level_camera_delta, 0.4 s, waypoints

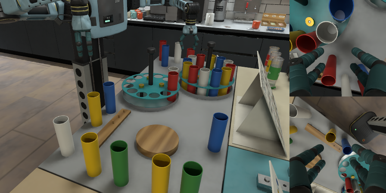R -230 263 819, 0 100 0, -24 0 97, 54, tips 18 -35 131, 19 35 131, -19 35 131, -19 -35 131. L 270 393 1305, 0 100 -2, -99 1 11, 53, tips 19 35 131, 19 -35 131, -19 -35 131, -19 35 131. Base. Camera 593, 0 50 87, 100 0 0

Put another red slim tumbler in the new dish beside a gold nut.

R500500501500500500499t500500500i500500500m500500500r500501500 L545512610501490500499i500500500m500500500r500500500 B500500500
